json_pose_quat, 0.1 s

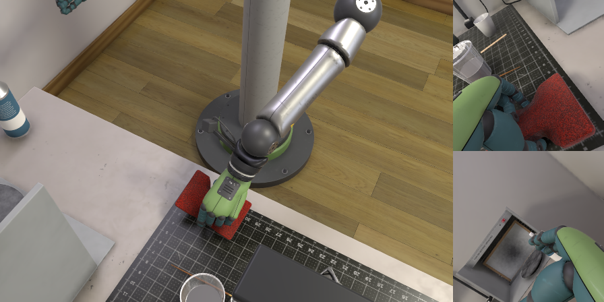R 494 -256 966, 69 72 7, 72 -69 6, 96, tips 15 -12 123, 21 106 124, 4 106 125, -13 107 122, -28 104 102. L 742 264 769, 3 -20 -98, -100 -5 -2, 31, tips 16 -15 125, 15 -78 126, 6 -43 72, -10 -41 65, -22 -40 58. Camera 1100 524 1650, -48 -30 -82, -53 85 0
{"right": {"position": [0.494, -0.256, 0.966], "rotation": [0.270, -0.618, -0.287, -0.680], "gripper": 0.096, "thumb": [0.015, -0.012, 0.123], "index": [0.021, 0.106, 0.124], "middle": [0.004, 0.106, 0.125], "ring": [-0.013, 0.107, 0.122], "little": [-0.028, 0.104, 0.102]}, "left": {"position": [0.742, 0.264, 0.769], "rotation": [0.062, 0.718, -0.688, 0.082], "gripper": 0.031, "thumb": [0.016, -0.015, 0.125], "index": [0.015, -0.078, 0.126], "middle": [0.006, -0.043, 0.072], "ring": [-0.010, -0.041, 0.065], "little": [-0.022, -0.040, 0.058]}}

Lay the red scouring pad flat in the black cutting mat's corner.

{"left": {"position": [0.742, 0.264, 0.770], "gripper": 0.030, "thumb": [0.016, -0.016, 0.124], "index": [0.015, -0.076, 0.126], "middle": [0.006, -0.044, 0.073], "little": [-0.021, -0.040, 0.058]}}
